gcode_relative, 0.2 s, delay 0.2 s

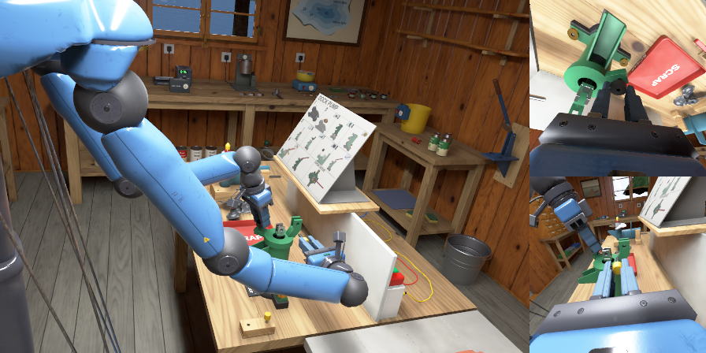R 593 -223 1012, 26 96 -7, 96 -26 7, 16. L 566 -52 1002, 35 0 -94, -1 100 0, 28. Base. Camera -136 -884 1623, 59 70 -40, 79 -60 11

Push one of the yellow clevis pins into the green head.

T1 G91 G1 X1.2 Y-0.2 Z0.4 A0.1 B0.0 C-0.1 S0.0
T2 G91 G1 X0.0 Y0.0 Z0.0 A0.0 B0.0 C0.0 S0.4
